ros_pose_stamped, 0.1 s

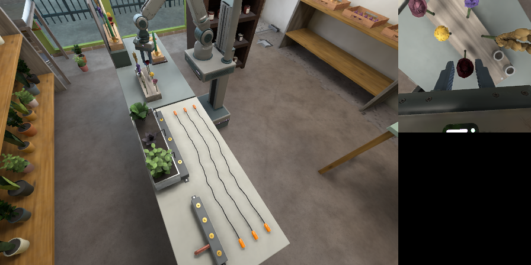R 528 71 203, 10 13 -99, 79 -62 0, 36. Base. Camera 712 1116 873, -28 -48 -83, -88 47 4
pose: {position: {x: 0.5278, y: 0.0710, z: 0.2026}, orientation: {x: -0.897, y: -0.435, z: -0.076, w: 0.037}}
gripper: {position: 0.0355}
base: {forward: 0.0000, left: 0.0000, turn_left: 0.000}

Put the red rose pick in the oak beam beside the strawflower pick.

pose: {position: {x: 0.5093, y: 0.0471, z: 0.2276}, orientation: {x: -0.897, y: -0.434, z: -0.076, w: 0.037}}
gripper: {position: 0.0351}
